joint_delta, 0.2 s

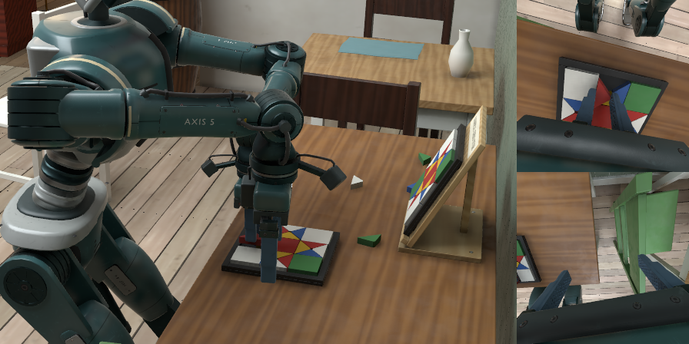R joints -14 112 16 106 110 -85 20, 386 -429 220, 0 0 -100, 0 -100 0, 110. L joints 83 5 -98 104 -99 84 -89, 326 -60 52, 1 0 -100, 16 99 0, 24. Torso joints 362. Base. Camera 449 -1470 818, -7 91 -41, 100 9 2

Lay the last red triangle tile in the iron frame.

L497505496509495498506496 B500500500
